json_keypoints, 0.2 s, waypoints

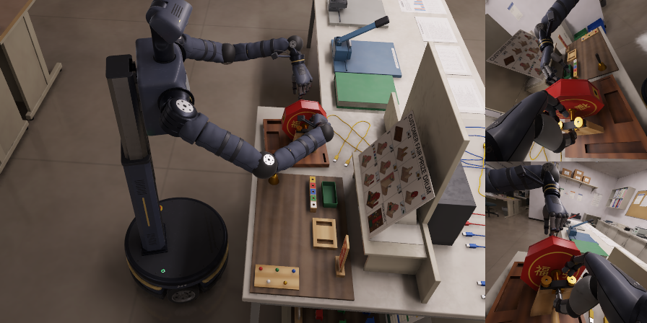R 615 -36 192, -21 44 -87, 57 78 25, 51, tips 15 14 124, 24 80 125, 7 80 125, -10 40 66, -21 39 59. L 612 155 225, -1 0 -100, -19 98 0, 17, tips 15 -24 124, 15 -69 125, 6 -44 74, -10 -40 65, -21 -39 59. Base. Camera 45 -1425 1535, 14 67 -73, 98 -18 2
{"right": {"points": [639.8, -89.2, 296.8, 594.2, -63.9, 183.1, 634.8, -8.7, 201.2], "thumb": [14.7, 14.0, 124.5], "index": [24.0, 79.8, 125.2], "middle": [6.6, 79.9, 125.0], "ring": [-9.8, 40.2, 65.9], "little": [-21.3, 38.7, 59.4]}, "left": {"points": [612.4, 154.7, 345.1, 608.3, 172.8, 225.1, 615.2, 136.5, 225.1], "thumb": [15.4, -24.5, 124.0], "index": [15.4, -69.0, 125.4], "middle": [6.0, -43.7, 73.8], "ring": [-9.5, -40.4, 65.5], "little": [-21.4, -38.8, 59.1]}, "base": [0.0, 0.0, 0.000]}

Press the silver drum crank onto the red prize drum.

{"right": {"points": [631.7, -81.9, 301.7, 598.3, -65.2, 182.3, 631.1, -5.9, 202.3], "thumb": [14.8, 14.2, 124.6], "index": [24.0, 79.8, 125.1], "middle": [6.6, 79.9, 125.1], "ring": [-9.9, 40.3, 65.7], "little": [-21.0, 38.8, 59.0]}, "left": {"points": [612.6, 154.7, 344.9, 608.5, 172.8, 225.0, 615.4, 136.6, 224.9], "thumb": [15.2, -24.4, 124.0], "index": [15.2, -67.9, 125.3], "middle": [5.8, -43.5, 73.6], "ring": [-9.5, -40.4, 64.7], "little": [-20.7, -38.5, 58.3]}}
